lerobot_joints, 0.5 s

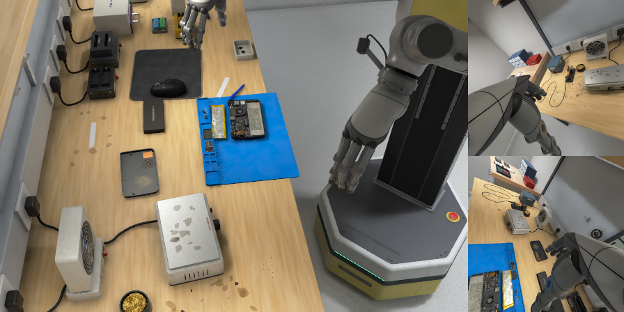R joints 7 139 -39 118 -31 15 158, 470 -484 295, 0 0 -100, 100 0 0, 104, tips 9 -10 133, 25 112 135, 7 113 135, -11 113 131. L joints 93 42 -62 88 -114 87 -116, 669 26 333, 0 0 -100, -100 0 0, 104, tips 9 10 133, 25 -112 135, 6 -113 135, -11 -113 131. Torso joints 691. Camera 1283 232 1001, -53 -42 -73, -61 79 -1
{"right_j1.pos": 7.3, "right_j2.pos": 139.4, "right_j3.pos": -39.5, "right_j4.pos": 117.9, "right_j5.pos": -30.5, "right_j6.pos": 14.5, "right_j7.pos": 157.6, "right_grip.pos": 100, "right_thumb_x.pos": 8.8, "right_thumb_y.pos": -9.9, "right_thumb_z.pos": 133.1, "right_index_x.pos": 24.9, "right_index_y.pos": 112.2, "right_index_z.pos": 134.9, "right_middle_x.pos": 6.5, "right_middle_y.pos": 112.7, "right_middle_z.pos": 135.4, "right_ring_x.pos": -11.4, "right_ring_y.pos": 113.0, "right_ring_z.pos": 131.4, "left_j1.pos": 93.0, "left_j2.pos": 42.4, "left_j3.pos": -62.4, "left_j4.pos": 88.2, "left_j5.pos": -114.0, "left_j6.pos": 87.3, "left_j7.pos": -116.3, "left_grip.pos": 100, "left_thumb_x.pos": 8.8, "left_thumb_y.pos": 9.9, "left_thumb_z.pos": 133.1, "left_index_x.pos": 24.9, "left_index_y.pos": -112.5, "left_index_z.pos": 134.8, "left_middle_x.pos": 6.5, "left_middle_y.pos": -112.6, "left_middle_z.pos": 135.3, "left_ring_x.pos": -11.4, "left_ring_y.pos": -113.2, "left_ring_z.pos": 131.3, "t1.pos": 690.9}

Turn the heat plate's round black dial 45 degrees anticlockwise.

{"right_j1.pos": 5.5, "right_j2.pos": 138.6, "right_j3.pos": -39.0, "right_j4.pos": 118.1, "right_j5.pos": -31.0, "right_j6.pos": 12.8, "right_j7.pos": 157.5, "right_grip.pos": 100, "right_thumb_x.pos": 8.8, "right_thumb_y.pos": -9.9, "right_thumb_z.pos": 133.1, "right_index_x.pos": 24.9, "right_index_y.pos": 112.2, "right_index_z.pos": 134.9, "right_middle_x.pos": 6.5, "right_middle_y.pos": 112.7, "right_middle_z.pos": 135.4, "right_ring_x.pos": -11.4, "right_ring_y.pos": 113.0, "right_ring_z.pos": 131.4, "left_j1.pos": 92.9, "left_j2.pos": 42.3, "left_j3.pos": -62.4, "left_j4.pos": 88.1, "left_j5.pos": -114.2, "left_j6.pos": 87.3, "left_j7.pos": -116.4, "left_grip.pos": 100, "left_thumb_x.pos": 8.8, "left_thumb_y.pos": 9.9, "left_thumb_z.pos": 133.1, "left_index_x.pos": 24.9, "left_index_y.pos": -112.5, "left_index_z.pos": 134.8, "left_middle_x.pos": 6.5, "left_middle_y.pos": -112.6, "left_middle_z.pos": 135.3, "left_ring_x.pos": -11.4, "left_ring_y.pos": -113.2, "left_ring_z.pos": 131.3, "t1.pos": 702.8}
